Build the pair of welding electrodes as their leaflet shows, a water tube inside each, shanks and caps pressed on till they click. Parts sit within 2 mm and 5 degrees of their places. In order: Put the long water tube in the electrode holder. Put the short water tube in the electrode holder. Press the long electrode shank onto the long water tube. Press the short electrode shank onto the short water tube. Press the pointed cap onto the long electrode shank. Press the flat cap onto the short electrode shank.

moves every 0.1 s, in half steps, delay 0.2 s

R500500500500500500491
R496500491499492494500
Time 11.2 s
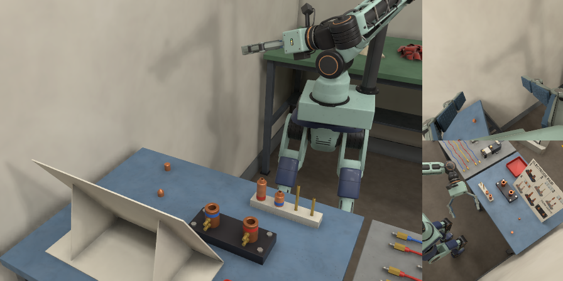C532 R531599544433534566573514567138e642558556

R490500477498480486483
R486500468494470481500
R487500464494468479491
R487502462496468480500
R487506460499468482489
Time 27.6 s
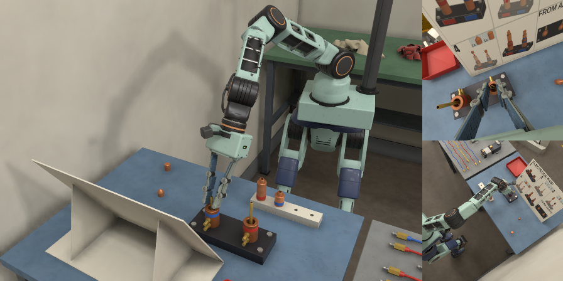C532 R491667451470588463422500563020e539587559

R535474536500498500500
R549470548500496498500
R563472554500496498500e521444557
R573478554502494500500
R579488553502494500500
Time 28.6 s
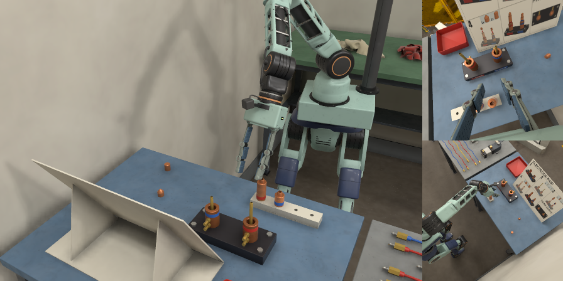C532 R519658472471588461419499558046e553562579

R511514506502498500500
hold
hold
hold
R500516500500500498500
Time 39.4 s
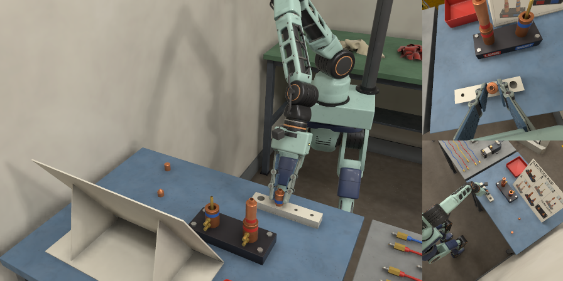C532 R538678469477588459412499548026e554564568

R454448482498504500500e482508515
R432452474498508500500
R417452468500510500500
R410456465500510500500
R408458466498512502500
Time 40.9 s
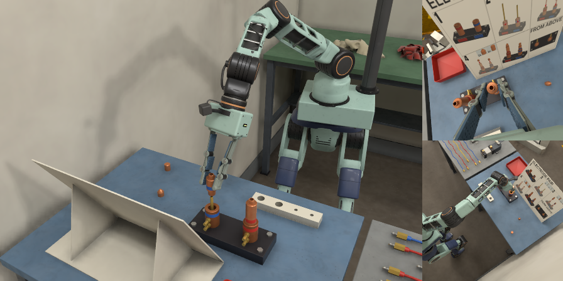C532 R491651451470588464422500563026e542582559

hold
hold
R500504500
R498510500502500500500
R498514500
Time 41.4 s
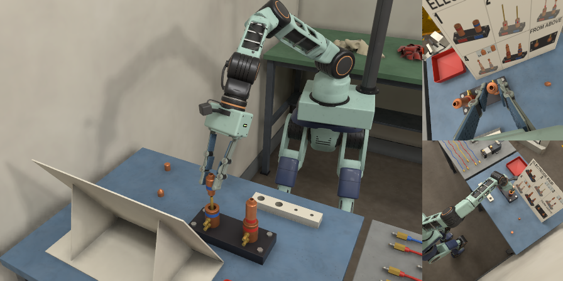C532 R491651451470588463422499563026e542582559

R500516500
R502526502
R500536500
R500540500
R500538500e488518500
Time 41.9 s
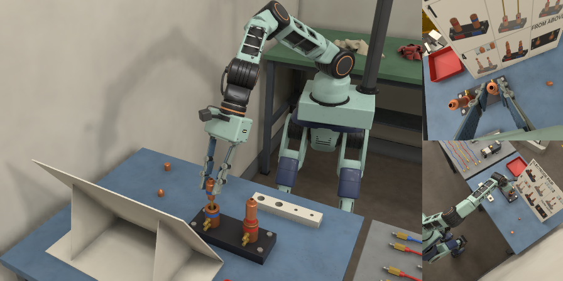C532 R491656451470588464422499563026e541583558

R500532502e488516500
R500528502e491512497
R500530502e495508497
R500526500
R498524502
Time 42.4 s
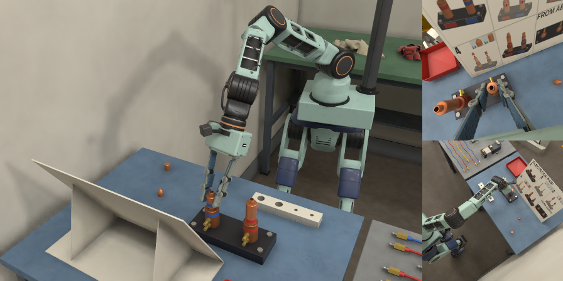C532 R491666451470588464422499563026e539587558

hold
R498524502504500497500
hold
hold
R498508500
R498494500
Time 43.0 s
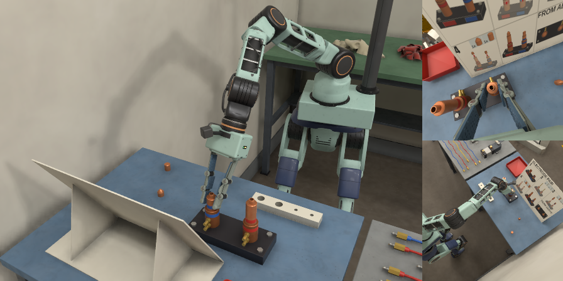C532 R491666451469588463422499563026e539587558

R498492502
hold
hold
R498492502500500500515
R498492502500500500513
hold
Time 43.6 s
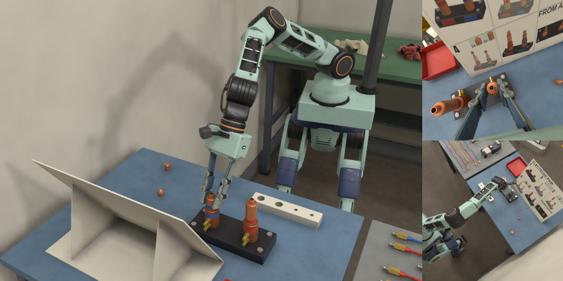C532 R491666451471589465422499563026e539587558

hold
R502502498
hold
hold
hold
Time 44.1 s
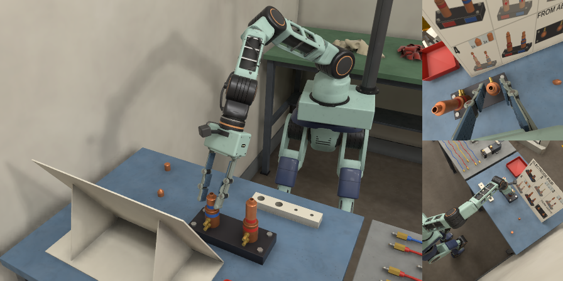C532 R491665451471589464422499563039e539587558

R510490512498502502503
R521480527498504502500
R531464547500508500500
R532462563500510500500
R504474577498512502500
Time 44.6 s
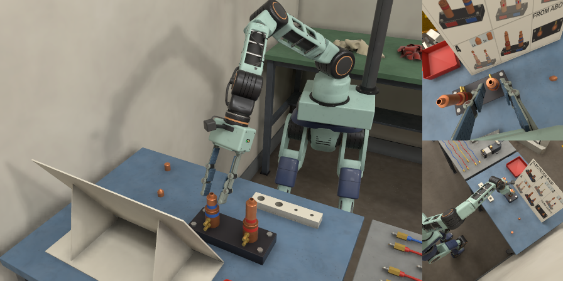C532 R494662455469588464424499565042e540583561

R468496581498514502500
R433522569500514500500
R418536553500512500500e470522526
R411540547498510500500
R411540547498510500500
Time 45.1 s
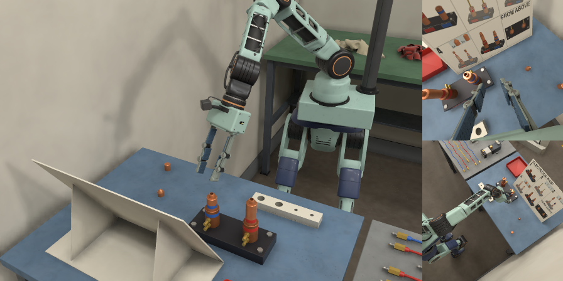C532 R490659473463587467431499573042e544571574

R411540545498512502500
R412542544498512502500
R416542544498512502500
R428542538499510504500
R452538525499508504500
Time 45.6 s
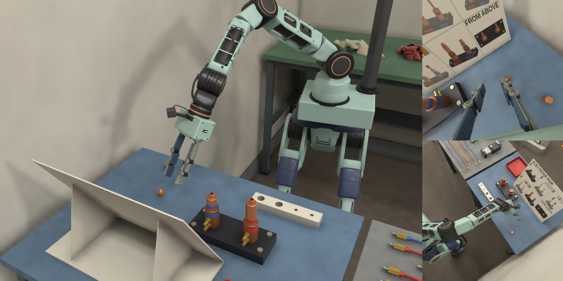C532 R463672486459586470440500580042e535581578

R474530513
R489516506
hold
hold
hold
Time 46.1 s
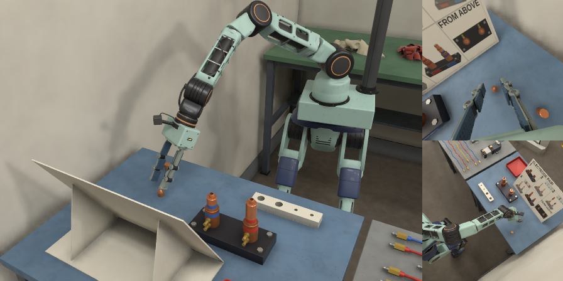C532 R454680491456585471444499583042e531587579

R502516500
R502534500e491518497
R502542500
R502536502500500498500
R502520500
hold
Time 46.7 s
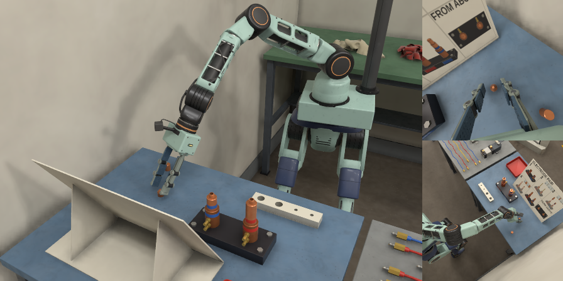C532 R454685491456585471444499583042e530590578

hold
R502500502500500500460
R500500500500500500460
R500500500500502500460
R500500500
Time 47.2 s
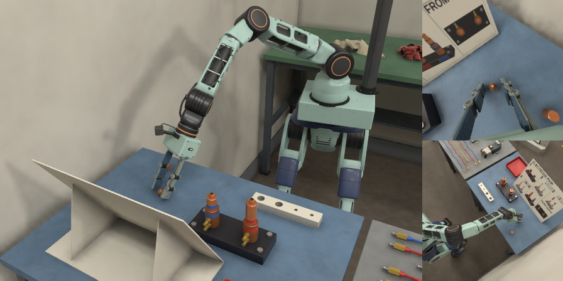C532 R454688492457585471444500583041e529591578

hold
hold
hold
hold
R500488500
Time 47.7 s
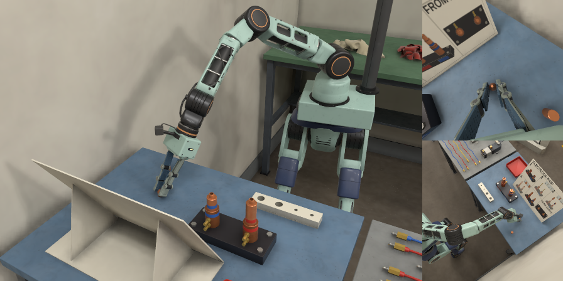C532 R454688492457585471444500583019e529591578

R500474500500498500500
R502460500500496500500
R504448497500494500500
R511428492502492500500
R523414480500488500500
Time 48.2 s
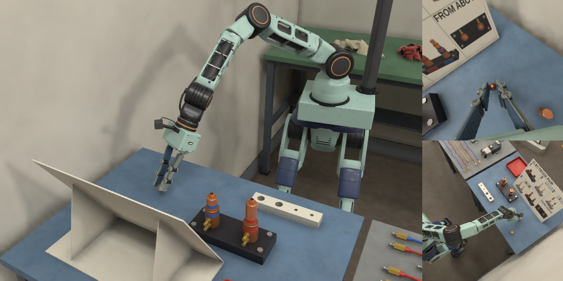C532 R455682491457585470443500582019e530589579

R542422462500486500500
R558436449500486500500
R570452437500486500500
R575462434500486500500e518482476
R577468433500488500500e515486473
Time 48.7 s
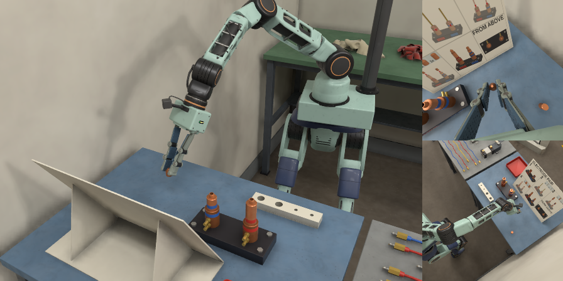C532 R463664484460585466435499576019e535581580

R579468431500488500500
R577468431500486500500
R577468431500486500500
R577468433500488498500
R577468433498488498500
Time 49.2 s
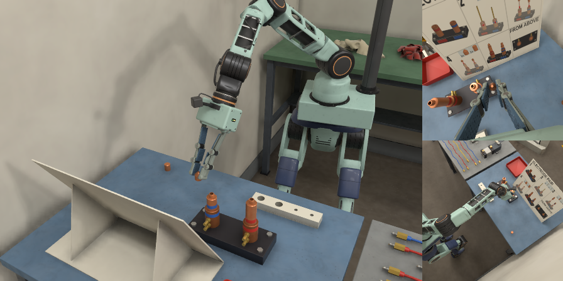C532 R486653463465585461425499566019e540576572

R575468434498488500500
R575468434500486500500e519504458
R574478436500486500500e515510459
R565492442498486500500e513510461
R545508459498488500500e508510474
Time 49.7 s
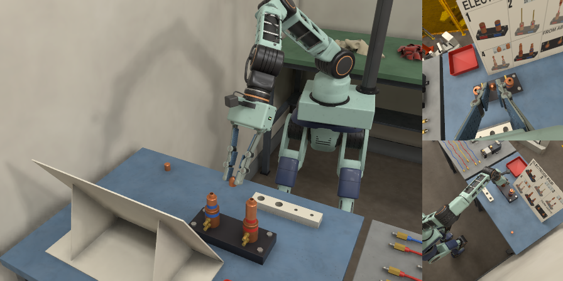C532 R505645447470585458418499558019e546575561

R525520479e499510486
R507516493
R502506500500498500500
hold
hold
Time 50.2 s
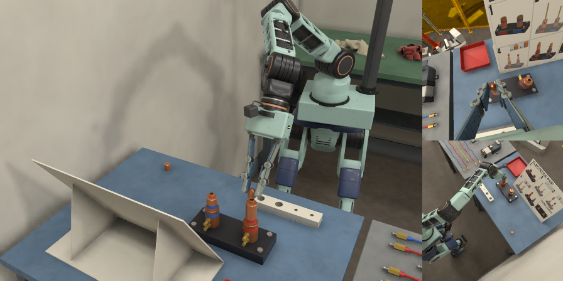C532 R515647437473585455414500551019e548578555

R498506500
R498512500
R500514500
R500516500
R500518500
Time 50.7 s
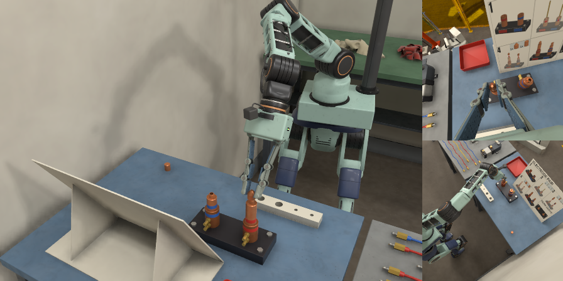C532 R515649438473585455414499551019e547578555

R498522500
R500522500
R500524500
R500526500
hold
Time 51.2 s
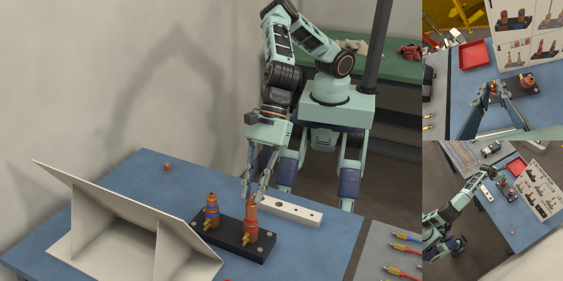C532 R515652438473585454414499551019e547579555

hold
R498514500
R500504500504500497514
R500502500504500497513
R500500500502500500500
